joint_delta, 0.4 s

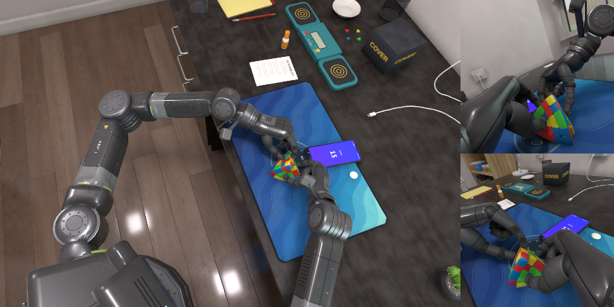R joints 123 -3 -84 49 108 -48 36, 696 213 41, -31 60 -74, 90 44 -3, 26, tips 16 18 125, 15 74 126, 6 43 71, -10 40 63, -21 39 57. L joints 112 67 -72 94 118 -35 -11, 688 254 66, 28 -56 -78, -78 35 -53, 11, tips 13 -27 124, 15 -62 125, 6 -44 66, -10 -41 59, -21 -41 53. Torso joints 26. Camera 414 0 801, 16 38 -91, 94 -33 2

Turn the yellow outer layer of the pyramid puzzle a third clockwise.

R471505516490509499453485t500503500i500497500m500500501r500500501l500500500 L529472495484468450494497t502497500i500501500m500500504r500500504l500501503
